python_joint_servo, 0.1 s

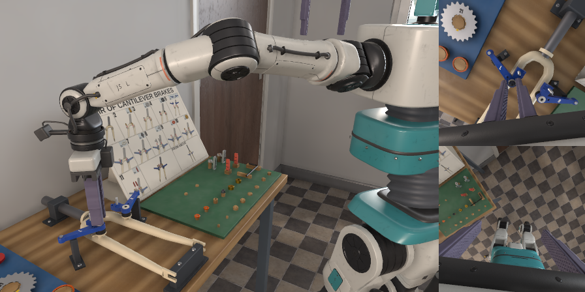R joints 150 -8 -115 61 -24 98 -120, 365 73 470, 0 0 -100, 0 -100 0, 128. L joints 55 109 -91 58 119 -69 22, 118 788 98, -1 0 -100, 98 -19 -1, 18. Torso joints 386. Base. Camera -550 754 513, 87 -32 -37, -34 -94 1
right.servo_j([2.615, -0.146, -2.000, 1.060, -0.421, 1.707, -2.098])
right.gripper.move(0.128)
left.servo_j([0.964, 1.909, -1.587, 1.011, 2.073, -1.196, 0.381])
left.gripper.move(0.018)
torso.move(0.386)
base.move(0.000, 0.000, 0.000)

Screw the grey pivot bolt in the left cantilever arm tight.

left.servo_j([0.913, 1.914, -1.575, 1.016, 2.116, -1.173, 0.864])
